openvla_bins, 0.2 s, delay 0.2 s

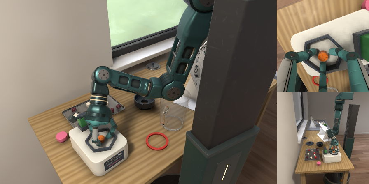R -145 175 836, -3 83 55, 14 -54 83, 39, tips 0 -28 152, 24 14 152, -24 14 152. Base. Camera 742, -2 -81 -59

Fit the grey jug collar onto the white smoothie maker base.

129 112 121 128 131 129 79 128 125 128 130 129 129 126 129 129 128 128 128
